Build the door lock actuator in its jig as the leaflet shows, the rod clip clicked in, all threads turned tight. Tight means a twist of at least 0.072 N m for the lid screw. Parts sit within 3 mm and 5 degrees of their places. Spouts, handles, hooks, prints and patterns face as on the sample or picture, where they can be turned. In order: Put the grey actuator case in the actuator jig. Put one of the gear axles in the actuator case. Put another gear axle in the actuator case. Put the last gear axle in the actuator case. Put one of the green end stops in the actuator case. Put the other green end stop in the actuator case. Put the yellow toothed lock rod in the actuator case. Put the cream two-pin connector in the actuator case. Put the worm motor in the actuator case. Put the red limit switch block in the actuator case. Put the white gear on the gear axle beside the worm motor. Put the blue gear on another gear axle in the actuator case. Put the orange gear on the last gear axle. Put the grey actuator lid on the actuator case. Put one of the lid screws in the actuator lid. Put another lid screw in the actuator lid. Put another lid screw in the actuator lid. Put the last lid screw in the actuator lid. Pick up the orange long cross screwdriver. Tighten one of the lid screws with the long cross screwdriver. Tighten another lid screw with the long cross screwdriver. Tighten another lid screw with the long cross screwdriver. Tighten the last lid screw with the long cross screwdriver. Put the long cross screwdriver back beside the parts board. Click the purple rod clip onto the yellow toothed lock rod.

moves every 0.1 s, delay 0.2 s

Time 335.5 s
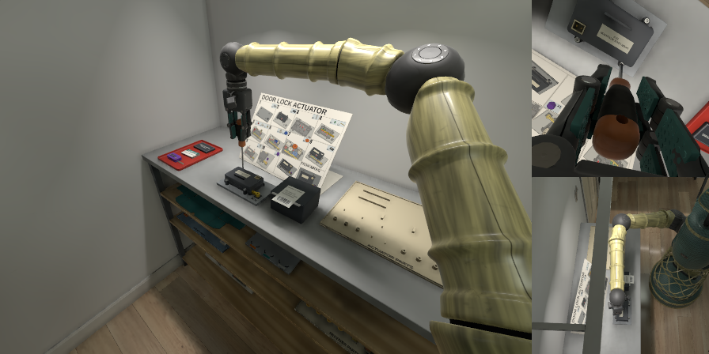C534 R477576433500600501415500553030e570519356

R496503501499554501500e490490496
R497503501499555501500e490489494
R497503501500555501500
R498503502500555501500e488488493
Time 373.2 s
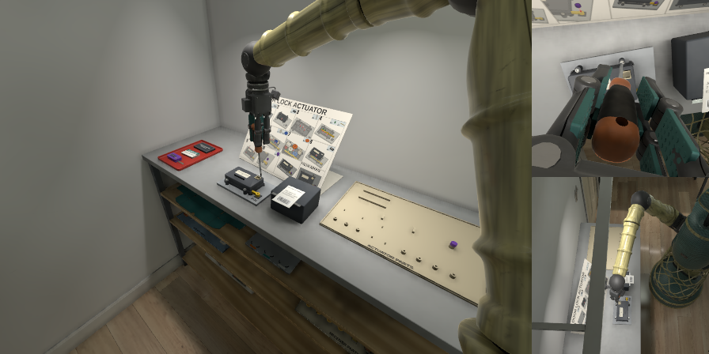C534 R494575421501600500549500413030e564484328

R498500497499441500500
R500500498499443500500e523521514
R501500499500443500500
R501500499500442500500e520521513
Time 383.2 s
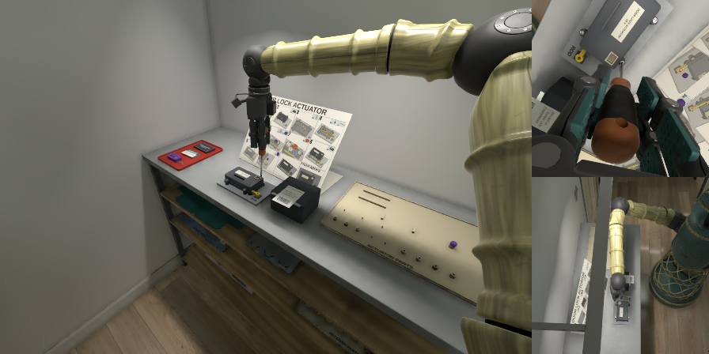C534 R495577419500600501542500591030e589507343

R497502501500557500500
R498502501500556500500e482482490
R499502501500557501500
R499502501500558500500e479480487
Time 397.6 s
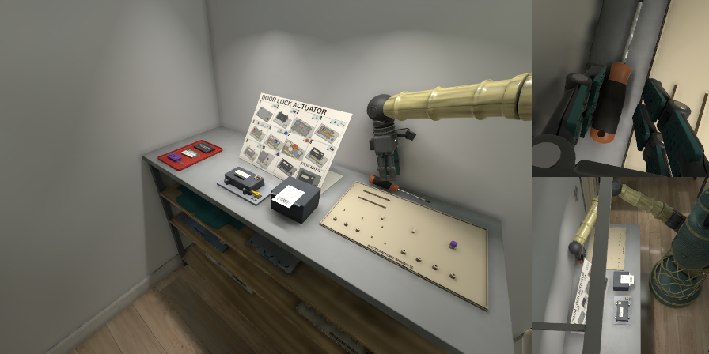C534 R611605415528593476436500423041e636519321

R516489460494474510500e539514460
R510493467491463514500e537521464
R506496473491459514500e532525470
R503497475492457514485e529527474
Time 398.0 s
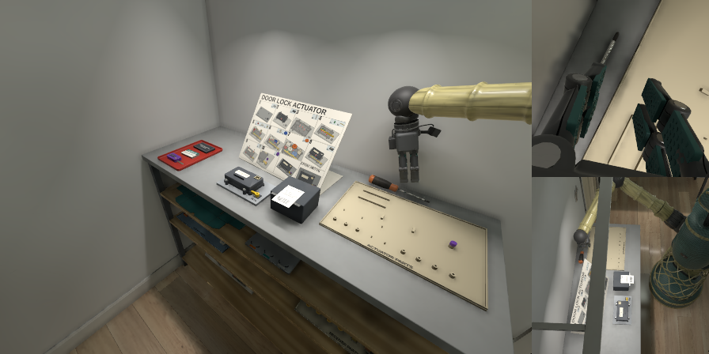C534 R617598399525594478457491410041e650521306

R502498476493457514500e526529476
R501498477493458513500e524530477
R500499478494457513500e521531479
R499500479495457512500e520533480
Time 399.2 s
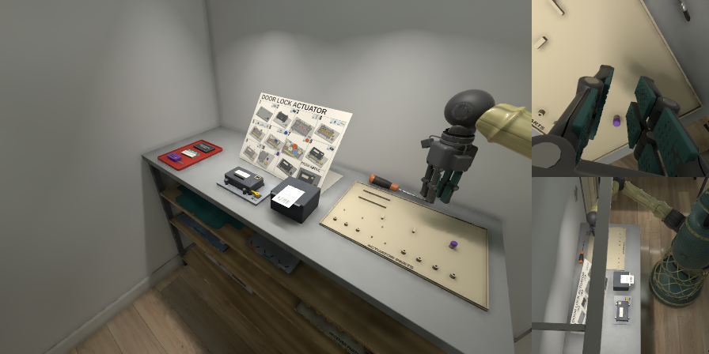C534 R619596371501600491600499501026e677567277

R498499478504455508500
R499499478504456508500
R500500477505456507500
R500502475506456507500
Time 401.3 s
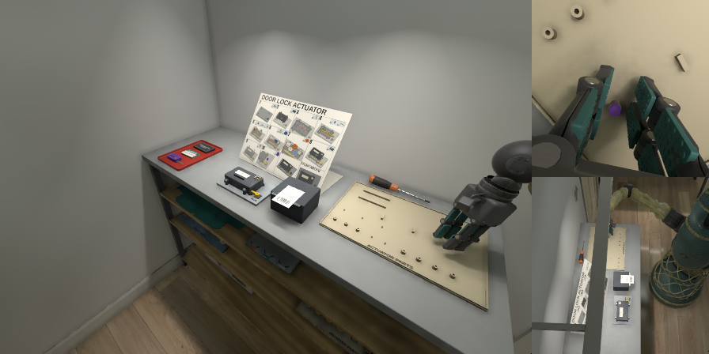C534 R619613346482598500501500600026e680607249

R500499499500500500500
hold
R500499500
R499496500
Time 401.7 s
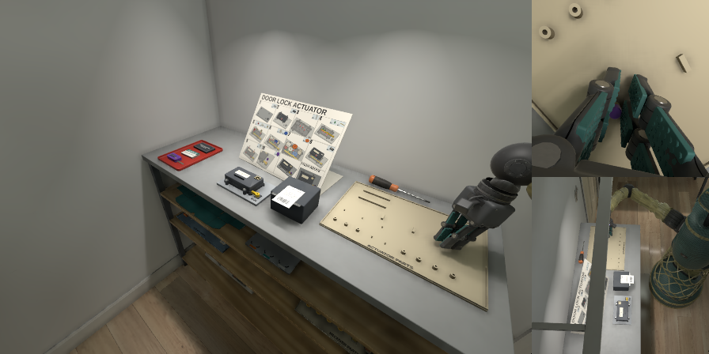C534 R619614346483599500500500600013e680607249

R499491500
R500484500
R499476500
R495462501500502500500
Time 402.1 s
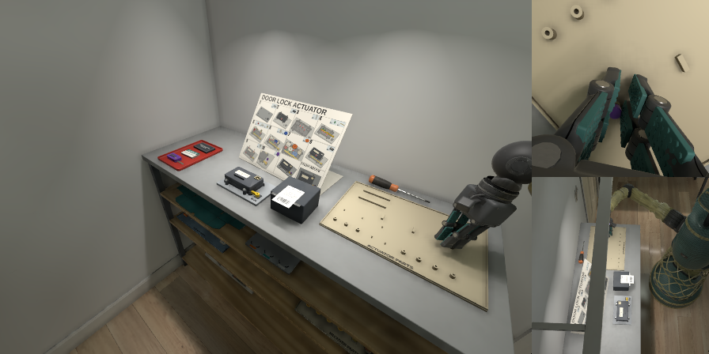C534 R619612346483598500501500600012e680606249

R489451504500506500500
R472456512500513500500
R453467521500520500500
R441482526500526500500
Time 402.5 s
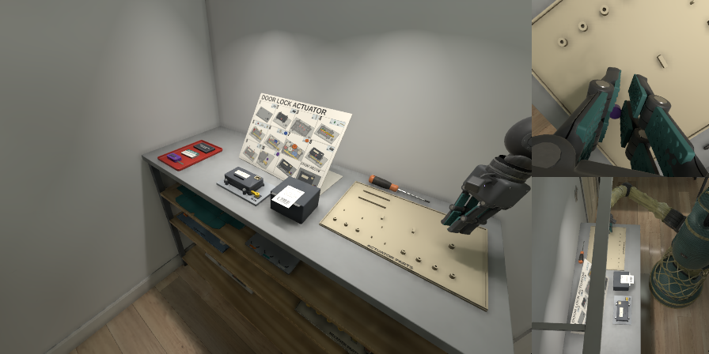C534 R617597347482598501505500600012e681599256

R436494527500530500500
R435499528501533501500
R435501528502536501500
R438501528502538501500
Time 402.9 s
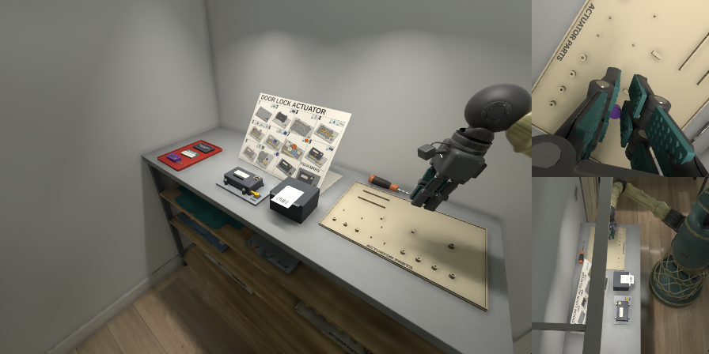C534 R594588357485599506540500592012e679576272

R440501527501538501500
R441500527501537502500
R441500526501537501500e460449547
R441500526501537501500e453452548
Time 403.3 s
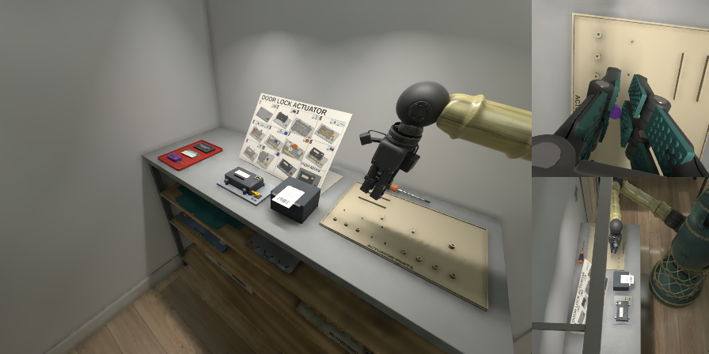C534 R568588369491599514582499557012e669551292

R442501526501536501500e448454546
R442500526501535501500e442456544
R441500526501534501500e437459542
R439500527501533501500e432464541
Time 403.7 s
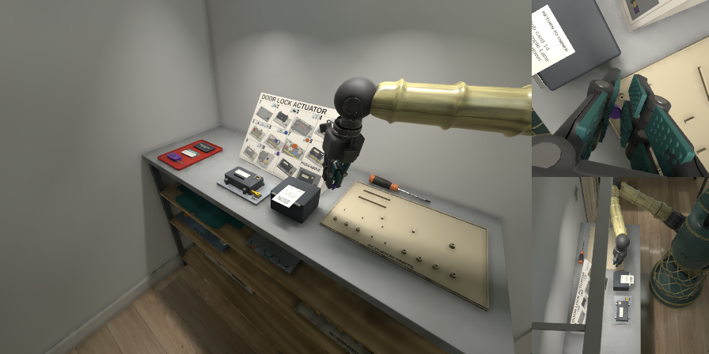C534 R543588380500599516600500506012e649529313

R438500528502531500500e429470538
R437503527501529500500e428478536
R438509527501525501500e429486533
R448520523501518501500e441496528
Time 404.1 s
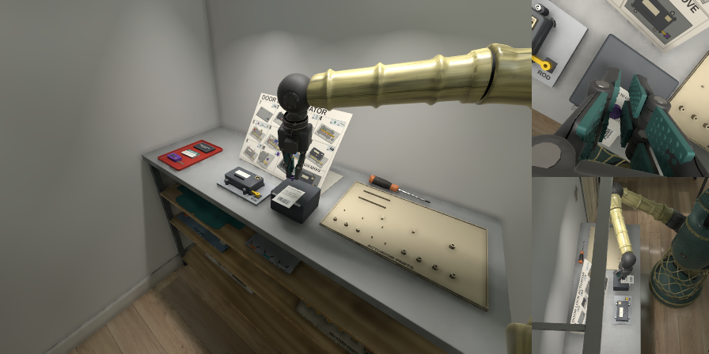C534 R518588392508599515591499458012e620513331

R466535516e461508524
R484541509501502501500e482514518
R495535503e494513511
R499522500e499509506
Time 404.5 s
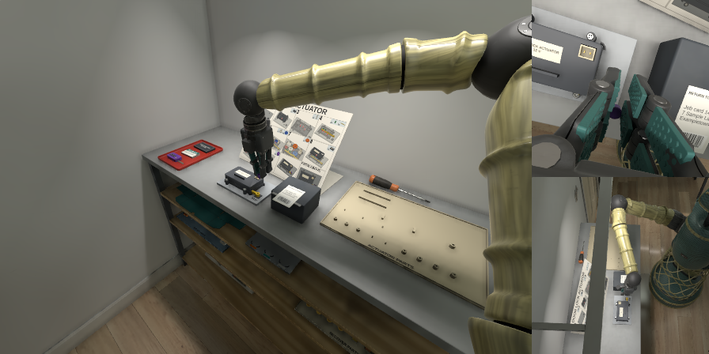C534 R496596401512598513577499436012e595510343

R500510499
R501504500
hold
hold
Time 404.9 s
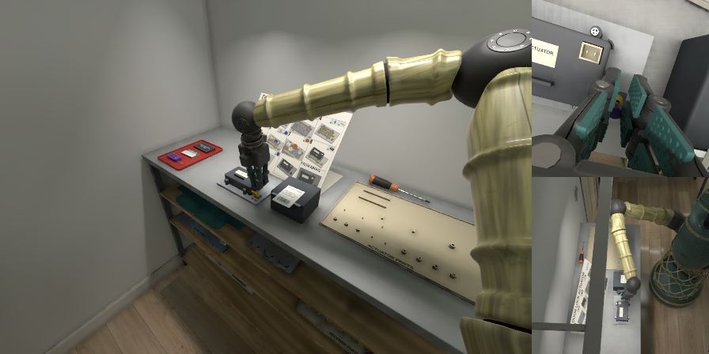C534 R495607402511599513576500436012e593514346

hold
R501502500
R502505500
R502506500500501500500
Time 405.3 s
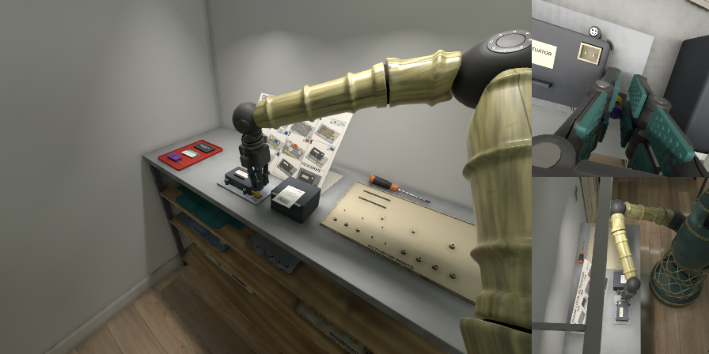C534 R495607402511599513576500436012e593515347

R500506500
R499507500
R499507499
R500505499
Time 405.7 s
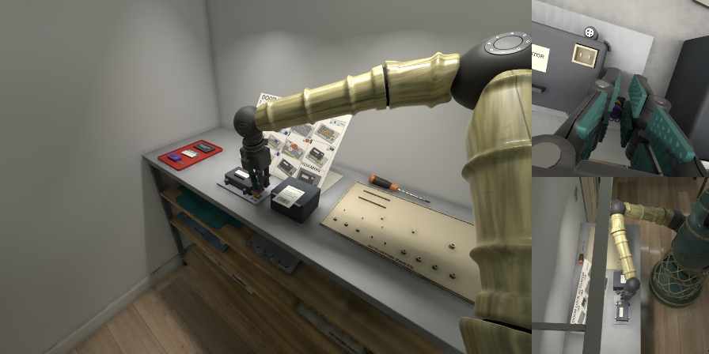C534 R495610402511599513576500435012e593515347

hold
R500505500
hold
hold
R500503500
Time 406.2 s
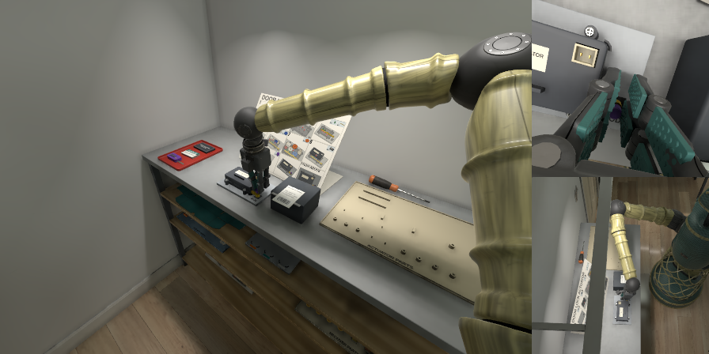C534 R495610402511599513576500435012e593515347

R500500500
R500498500
R500497500e501501500
R500497499e501501500
Re500501500
hold
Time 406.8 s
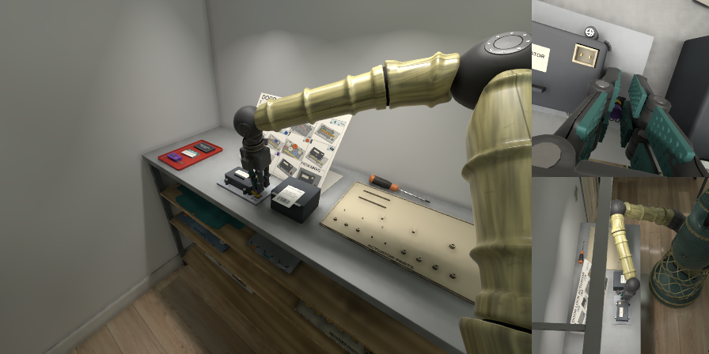C534 R495609402511599513576500435012e593515347

hold
R500500500498500501500
R500501500495500501500
R500504501496500501500
R499506500
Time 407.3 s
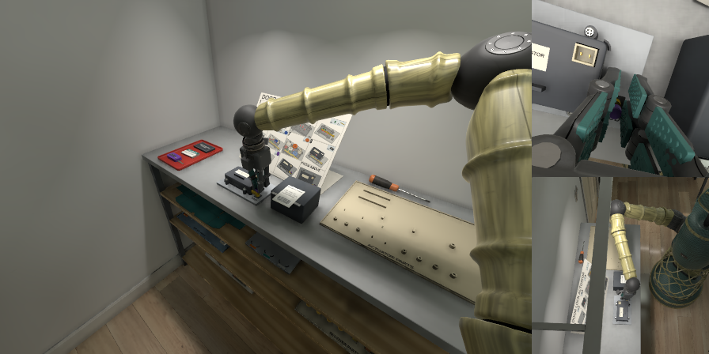C534 R495609402511599512576500435012e594515347

R500504499
hold
R500500500
hold
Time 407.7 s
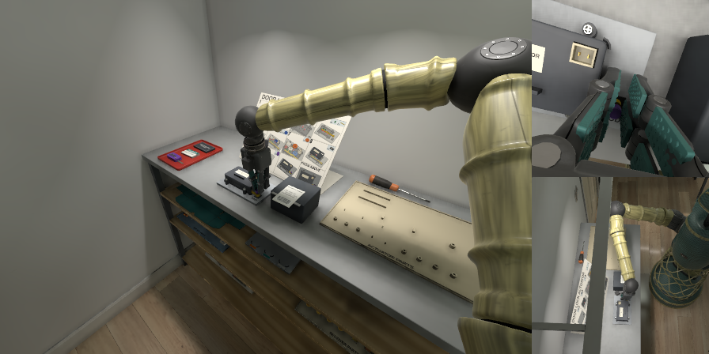C534 R495611402510599508576498435012e594517348

hold
R500504500
R501508500501500499500
R501510500e499504503
R501512500501500498500e498505504
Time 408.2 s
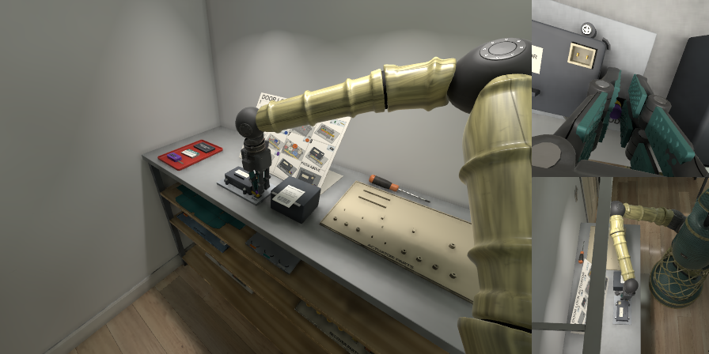C534 R496612402510599509576498435012e594517348

hold
hold
hold
hold
R501508500500500498500
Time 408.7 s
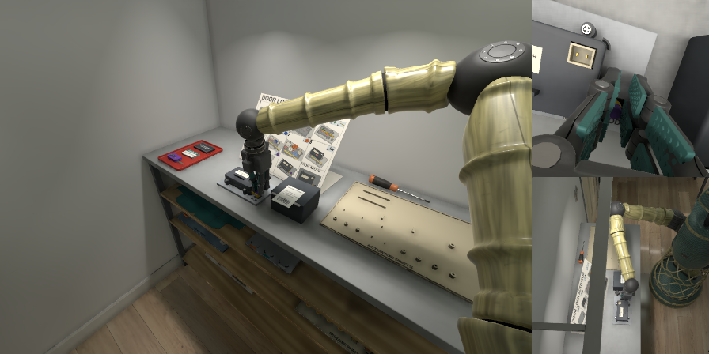C534 R495612403509599510576500435012e594518349

R500504500499500498500
R500500500499500499500
R499497500499500499500
hold
hold
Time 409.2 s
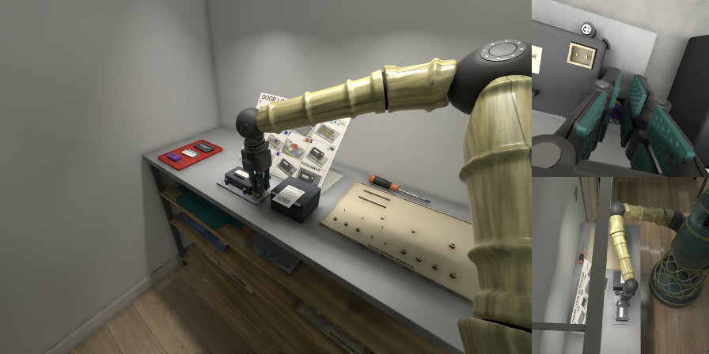C534 R496611402510599509576499435012e594518348

hold
hold
R500497500
R500495500
R500498500
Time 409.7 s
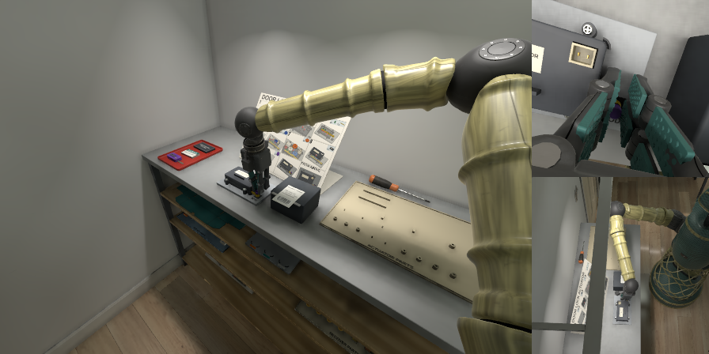C534 R495611402510599509576498435012e593517348

R500504500
R500508500
R500508500501500500500
R500508500501500499500e500504503
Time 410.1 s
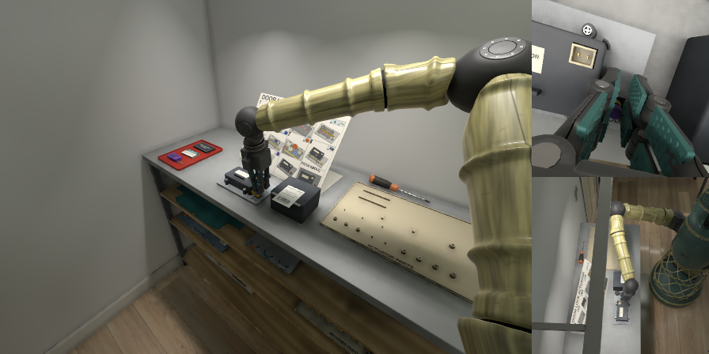C534 R496611402510599509576498435012e593517348

R501512500501500499500
R501515500501500499500
R501516500501500498500
R501517501
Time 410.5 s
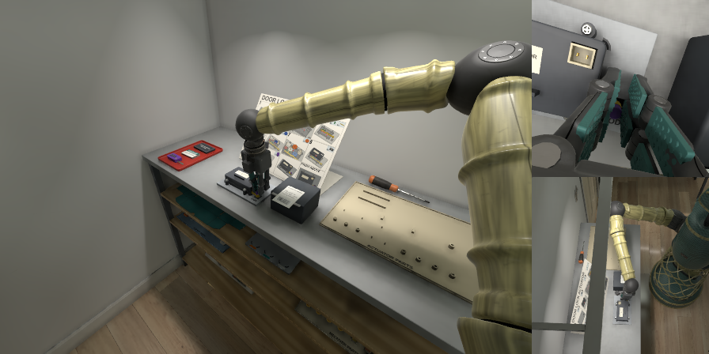C534 R495612403509599510576500435012e594518349

hold
hold
R501512500
R500507500499500498500
R500502500
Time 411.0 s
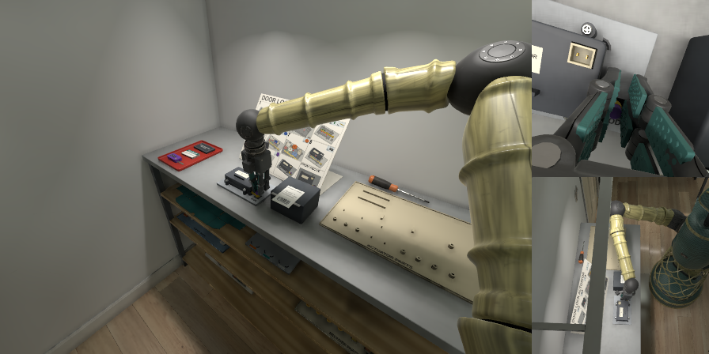C533 R495612403509599510576500435013e594518349

R499499500498500499500
R499498500
Re500502501
hold
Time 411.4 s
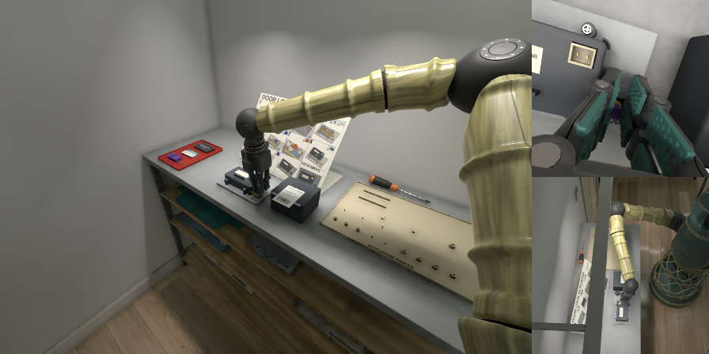C534 R495612402509599509576499435013e594517348

hold
R500501499
R501502499500500500510
R501501499500500500506
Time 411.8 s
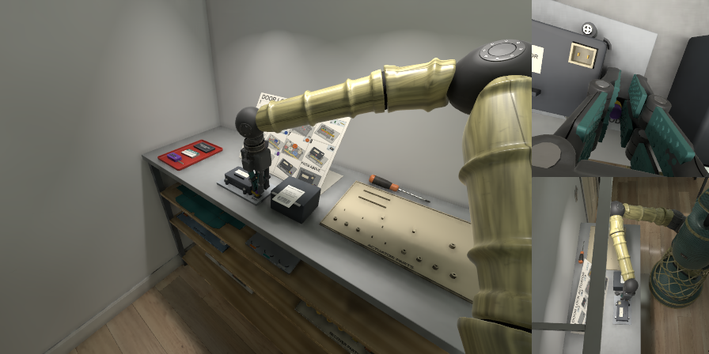C534 R495611402509599509576498435013e594518348

R500501500
hold
R499500500
R500496500
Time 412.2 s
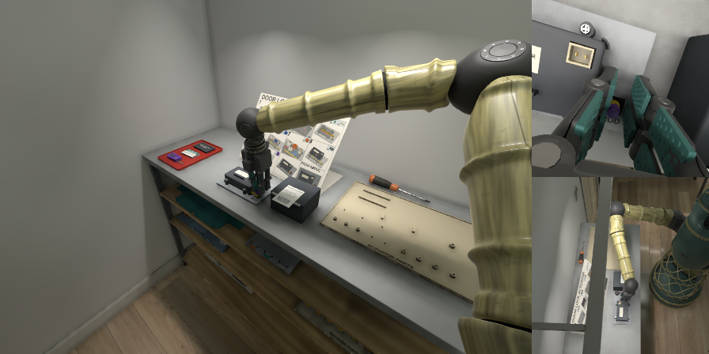C534 R496612402509599509576499435019e594518348

R500490500
R500482500
R499476498500500499540e502492495
R495470494500500499540e500490494
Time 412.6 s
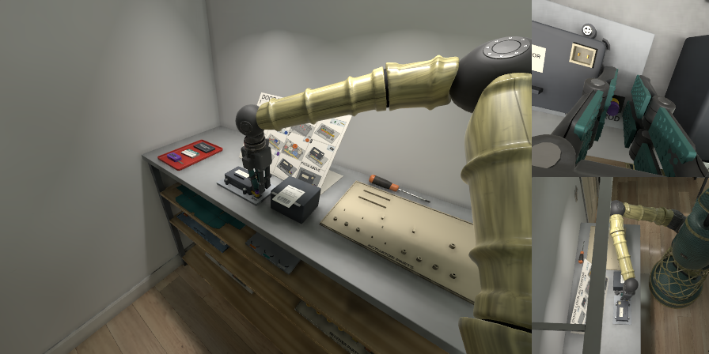C534 R496609402509599509576498435019e594517347

R491466490500500500537e498486492
R490464488e496484491
R491468489e496486492
R493477493
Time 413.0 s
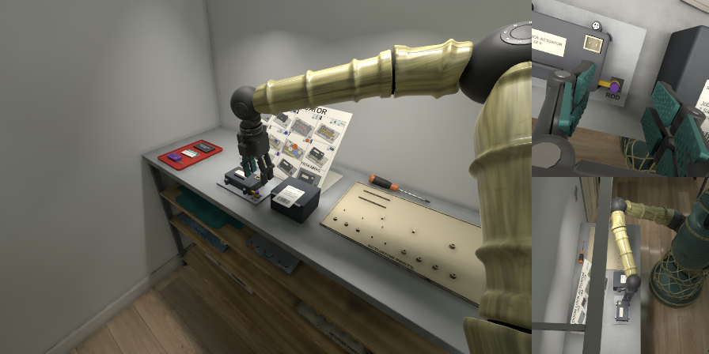C534 R493596399510599509576498435060e594512345

R496487496
R498494498
hold
hold
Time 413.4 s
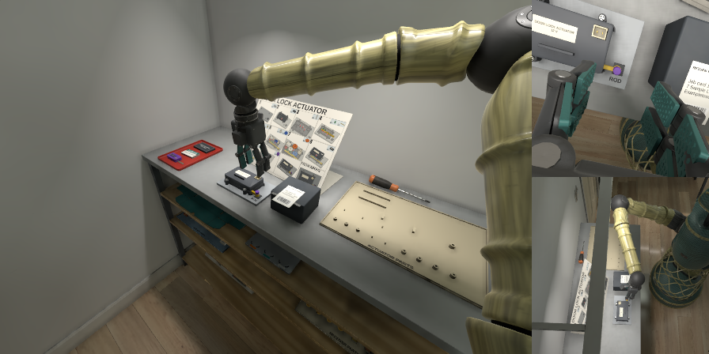C534 R491587397510599509576498435060e593507342

R501504500499493500472
R501508500498484500500
R502511500496474499500e509517508
R503513500495466499500e511523511
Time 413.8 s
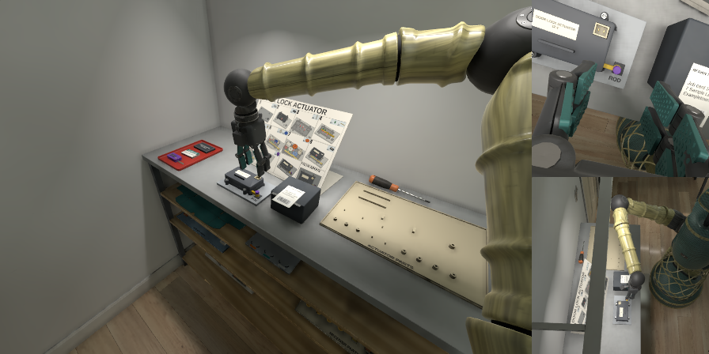C534 R491588396509599508581498441052e593507342

R503514500494461500500e513524510
R503513500495460500500e511522509
R503512500496461500500e511521508
R502512500496460500500e509521508
